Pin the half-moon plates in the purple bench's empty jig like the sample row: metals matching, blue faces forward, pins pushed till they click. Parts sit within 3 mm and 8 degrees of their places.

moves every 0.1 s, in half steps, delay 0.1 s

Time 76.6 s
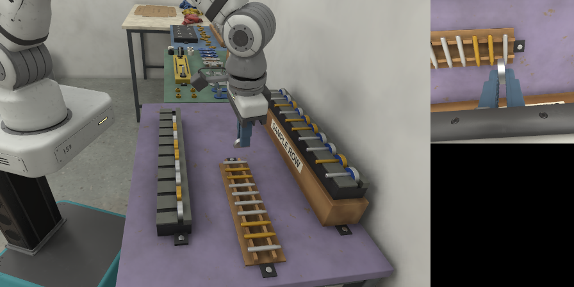C535 R521579371510599511471492595009e442472387

R425500587497422499500
R425500587498422496500
R425498587498422496500
R425498587498422496500
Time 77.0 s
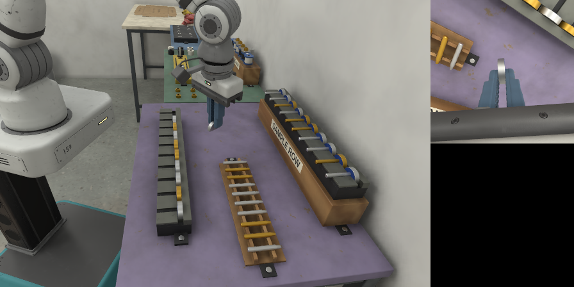C535 R506579388505599512425495566009e432465396

R427498586498422496500
R427498586498422496500
R427500586501424497500
R429508585501432497500
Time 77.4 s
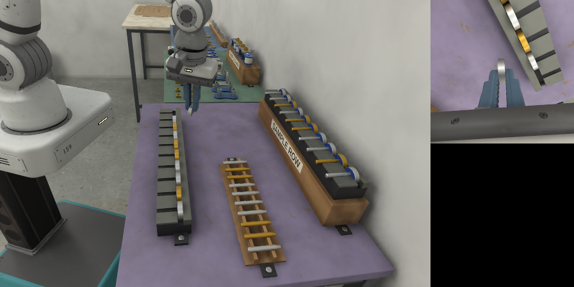C535 R491579406501599512402499518009e422460403

R436518577501444497500
R455530554502466499500
R476536528502484499500
R491528509
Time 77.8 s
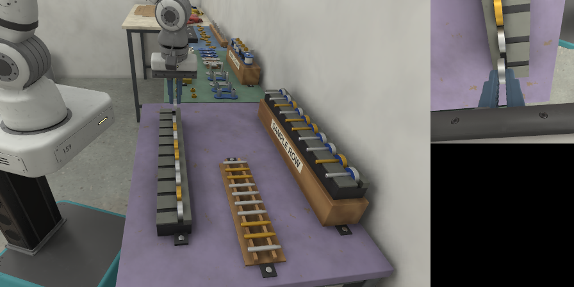C535 R479583419498599512401500484009e416458407

hold
hold
hold
hold
hold
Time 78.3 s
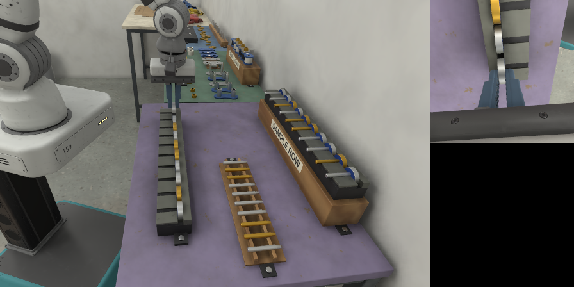C535 R479586420498599512401500484009e417459408

R501508502
R500516504
R502514504
R505506502
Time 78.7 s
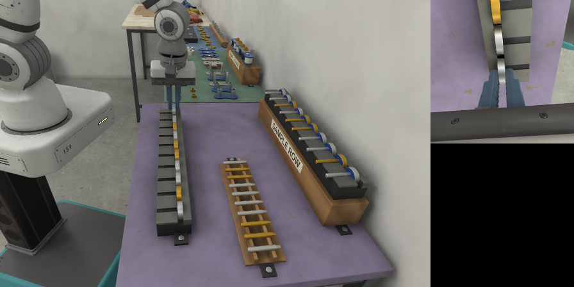C535 R479588420498599512401500484009e419459408

R504502500
R504504500
R503506501
R503506501
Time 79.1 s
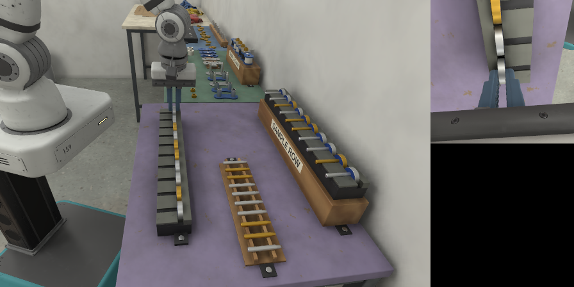C535 R479589420497599512401499484009e420460408

hold
hold
hold
R502506499
R502510499500500500510
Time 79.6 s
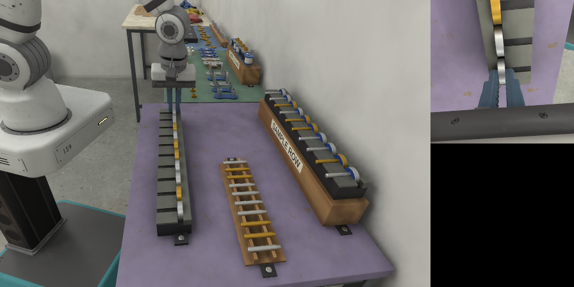C535 R479590420498599512401500484009e421460408

R502510499500500500507
hold
hold
R502502499500500500497
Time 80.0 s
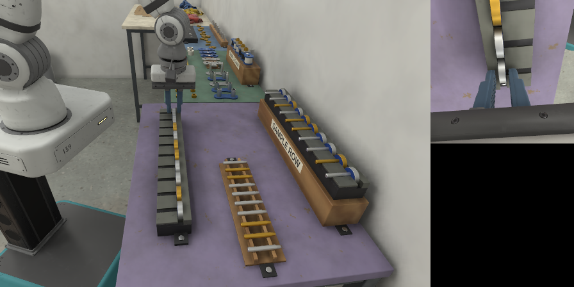C535 R479590420498599512401500484015e422460408

R504484494500502500500
R506464481500504500500
R520466447500516500500
R535484413497530499500
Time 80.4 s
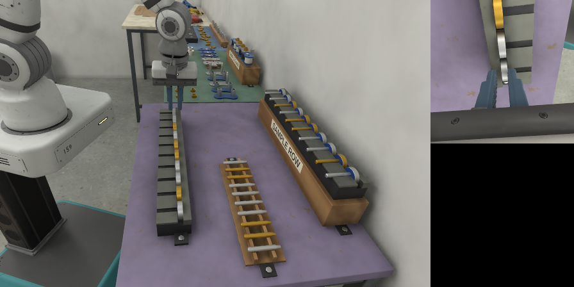C535 R480586418499599512401500486014e419460408

R545498390496542502500
R546500387496548500500
R544500388494552501500
R544500388494552501500
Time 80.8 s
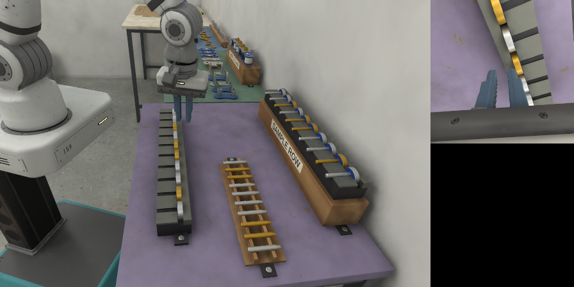C535 R489585396502599510401500515014e423461401

R545502385495552503500
R543500386496552502500
R543500386496552502500
R544500388495552503500
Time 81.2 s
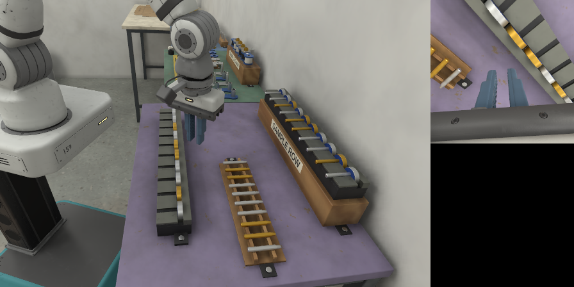C535 R498585374503600507413499549014e430464393

R544502388495552503500
R544502388495552503500
R543500386495550503500
R543500386496550502500
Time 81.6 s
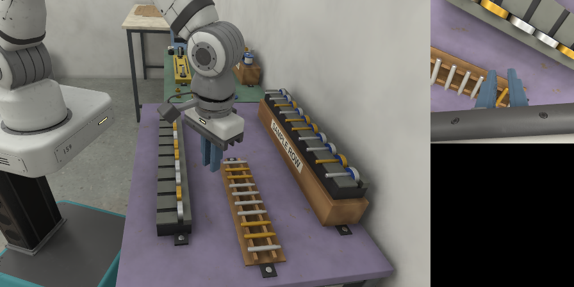C535 R507585351503600503436499577014e437470383

R543500389497552504500
R543502389497552504500
R543506391497548504500
R540512397497540504500
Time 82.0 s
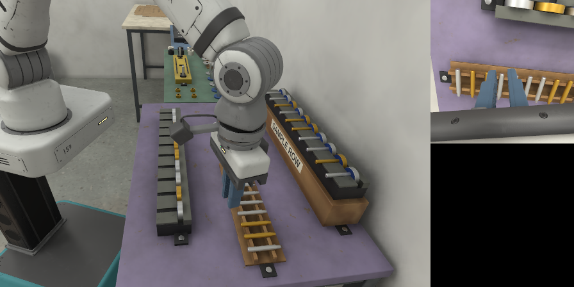C535 R516585329501600501467499595014e445480372

R528524423498526501500
R517532453498514501500
R507524483
hold
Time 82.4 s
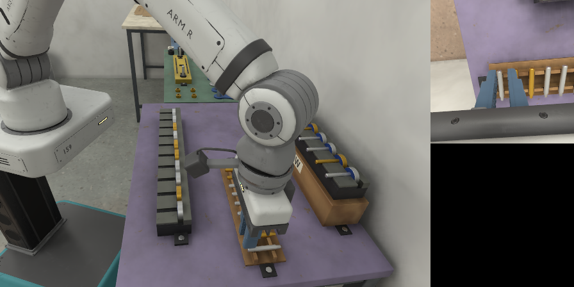C535 R521590315499600500484499599014e452491362

hold
R498498501
hold
R497504499
R496512496
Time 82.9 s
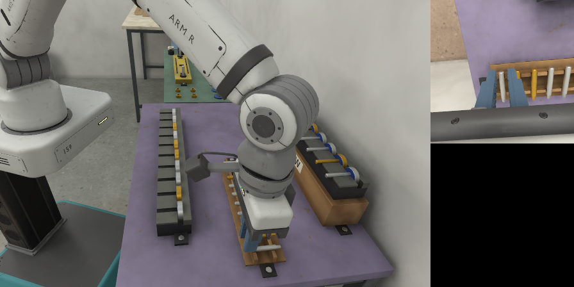C535 R522591315500600500484500599014e453492362

R496520496
R496528497
R500524500
R503516501
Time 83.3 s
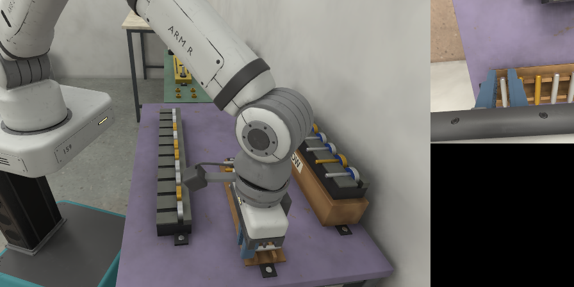C535 R521595314500600500484500599014e453493361

R504506500
hold
R500500500
R498500501500500500486
hold
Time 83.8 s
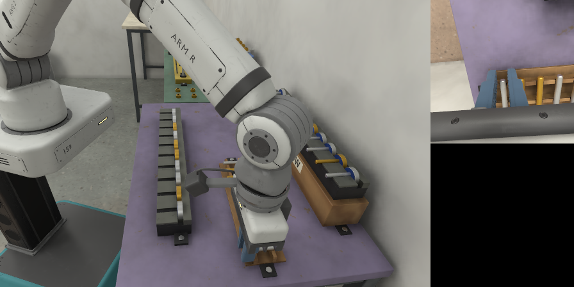C535 R521597314500600500484500599014e454494360

hold
hold
hold
hold
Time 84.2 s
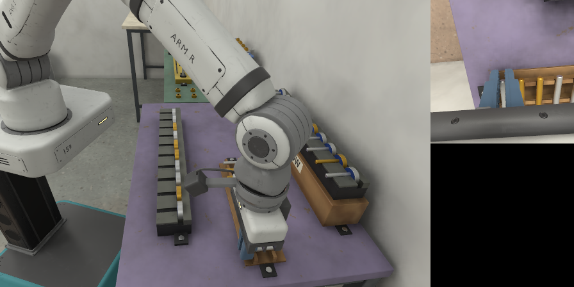C535 R521597314500600500484500599007e454494360

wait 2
R498478501
R492458502
R465446511
R432454521
R407470529
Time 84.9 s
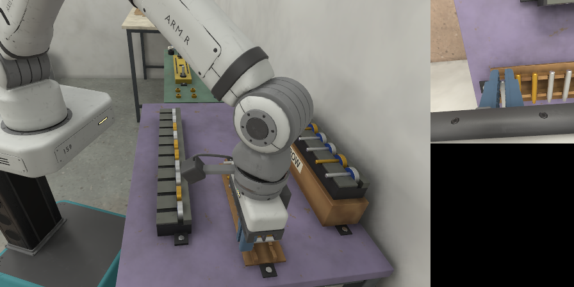C535 R519591315500600500484500599007e451490362

R398488533
R395500535
R396500534
R396498534
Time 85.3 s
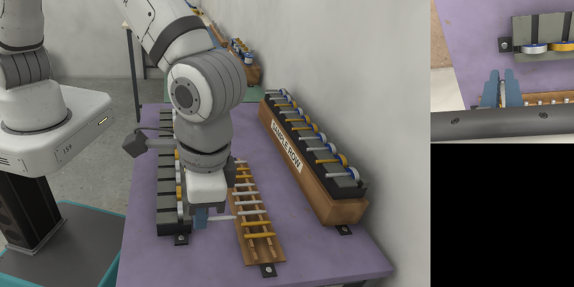C535 R499587321500600500484500599007e438476368

R402500532
R421504526
R446506518
R473504509
